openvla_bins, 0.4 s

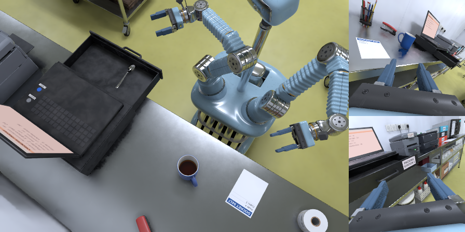R -87 -426 1230, -95 30 1, -27 -87 41, 94. L 383 99 983, -95 29 4, -29 -95 12, 50. Camera 1037, -4 -40 -92

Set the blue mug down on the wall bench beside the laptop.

128 128 128 128 128 128 255 66 158 119 113 140 121 108
